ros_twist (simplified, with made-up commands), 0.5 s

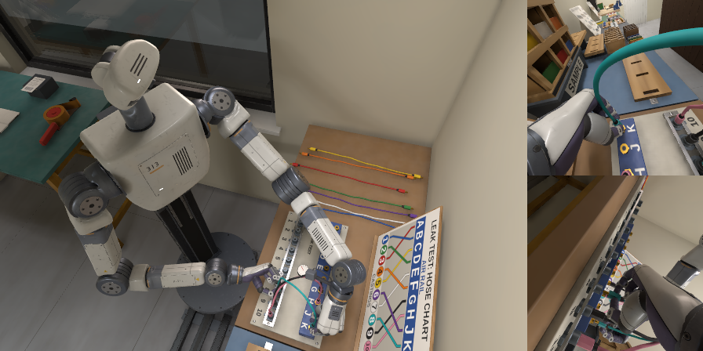R 503 48 54, 96 9 -27, -9 100 1, 1, tips 18 36 106, 19 57 108, 6 45 63, -10 43 55, -22 42 51. L 650 39 85, -29 -24 -93, -64 77 1, 1, tips 16 -36 124, 16 -60 126, 7 -44 65, -10 -42 57, -22 -42 52. Base. Camera 791 -171 1203, -47 35 -81, 68 73 -8

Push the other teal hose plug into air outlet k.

right_twist: {linear: {x: -0.004, y: -0.003, z: -0.012}, angular: {x: 0.07, y: -0.07, z: 0.00}}
right_gripper: {position: 0.000}
right_thumb: {thumb_x: 0.000, thumb_y: 0.000, thumb_z: 0.000}
right_index: {index_x: 0.000, index_y: 0.000, index_z: 0.000}
right_middle: {middle_x: 0.000, middle_y: 0.000, middle_z: 0.000}
right_ring: {ring_x: 0.000, ring_y: 0.000, ring_z: 0.000}
right_little: {little_x: 0.000, little_y: 0.000, little_z: 0.000}
left_twist: {linear: {x: -0.010, y: -0.004, z: -0.012}, angular: {x: 0.12, y: -0.25, z: 0.00}}
left_gripper: {position: 0.000}
left_thumb: {thumb_x: 0.001, thumb_y: -0.002, thumb_z: -0.001}
left_index: {index_x: 0.000, index_y: 0.000, index_z: 0.000}
left_middle: {middle_x: 0.000, middle_y: 0.000, middle_z: 0.000}
left_ring: {ring_x: 0.000, ring_y: 0.000, ring_z: 0.000}
left_little: {little_x: 0.000, little_y: 0.000, little_z: 0.000}
cmd_vel: {linear: {x: 0.000, y: 0.000}, angular: {z: 0.000}}
